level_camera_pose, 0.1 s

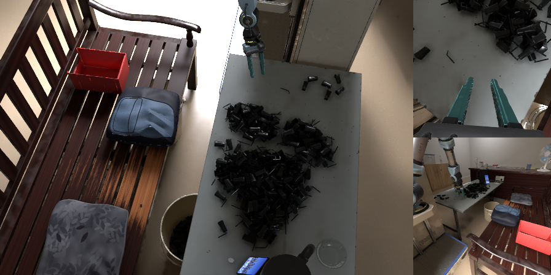R 209 1459 1135, 19 89 -41, -95 7 -30, 36. Camera 2080, 0 87 49, 100 0 0
R552865534519589459405507470036

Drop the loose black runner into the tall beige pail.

R561868531538584462417512445036
